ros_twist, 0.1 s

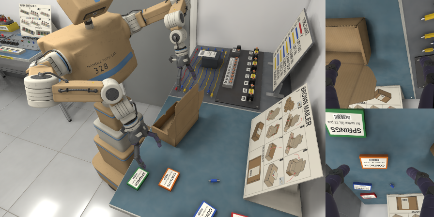R 543 -245 958, 41 3 -91, -8 100 0, 95, tips 0 -59 147, 0 53 148. L 454 175 1004, 30 -15 -94, 4 99 -15, 126, tips 0 74 146, 0 -74 147. Base. Camera 895 -563 1643, -47 55 -69, 81 59 -8

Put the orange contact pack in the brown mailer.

right_twist: {linear: {x: 0.174, y: -0.025, z: -0.060}, angular: {x: 0.02, y: -0.03, z: 0.11}}
right_gripper: {position: 0.095}
right_thumb: {thumb_x: 0.000, thumb_y: 0.000, thumb_z: 0.000}
right_index: {index_x: 0.000, index_y: 0.000, index_z: 0.000}
left_twist: {linear: {x: 0.000, y: 0.000, z: 0.000}, angular: {x: 0.00, y: 0.00, z: 0.00}}
left_gripper: {position: 0.126}
left_thumb: {thumb_x: 0.000, thumb_y: 0.000, thumb_z: 0.000}
left_index: {index_x: 0.000, index_y: 0.000, index_z: 0.000}
cmd_vel: {linear: {x: 0.000, y: 0.000}, angular: {z: 0.00}}
